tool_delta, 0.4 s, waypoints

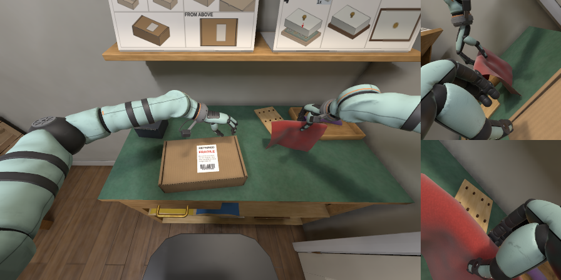R 348 390 383, -1 100 3, 0 -3 100, 21, tips 14 18 105, 13 52 106, 3 51 105. L 61 392 340, 39 92 2, -92 39 -3, 29, tips 12 -19 104, 18 -60 105, 3 -60 105. Base. Head 0 43. Camera 536, 0 79 62, 100 0 0

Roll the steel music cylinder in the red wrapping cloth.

R500500500500500500485t502529490i503480492m501491496 L500500500500500500501t500499500i500501500m500500500 B500500500 E499500
